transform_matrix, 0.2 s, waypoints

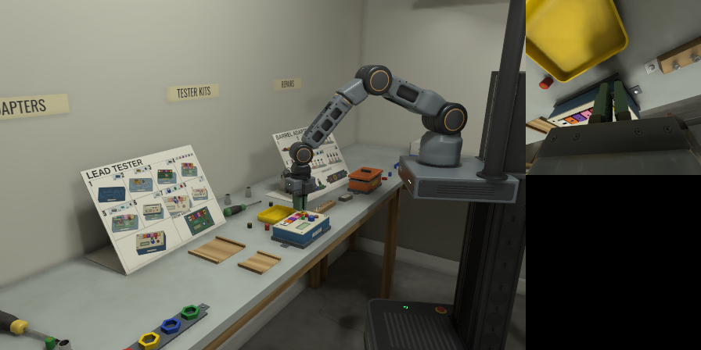R 553 195 60, 0 3 -100, -73 -69 -2, 8. Base. Camera 479 1469 540, 15 -95 -28, -99 -16 -1
matrix: 0.687 -0.727 0.002 0.553 -0.726 -0.687 0.035 0.195 -0.024 -0.025 -0.999 0.060; gripper: 0.008
base: 0.000 0.000 0.000

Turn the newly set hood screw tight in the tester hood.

matrix: 0.023 -1.000 0.004 0.545 -0.999 -0.022 0.039 0.191 -0.039 -0.004 -0.999 0.058; gripper: 0.000
